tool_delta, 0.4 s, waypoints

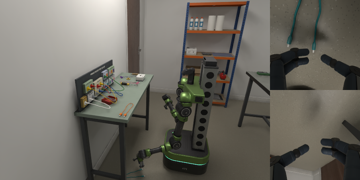R 465 1162 2190, -2 95 30, -95 7 -29, 26, tips 0 -22 130, 12 21 131, -12 21 131. L 52 1471 1460, 3 100 4, -38 -3 93, 26, tips 0 22 129, 12 -21 130, -12 -21 130. Base. Camera 1544, 0 37 93, 100 0 0

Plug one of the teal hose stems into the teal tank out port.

R500500500t500500500i500500500m500501500 L501498574499500501501t500500499i500500500m500500500 B500500500
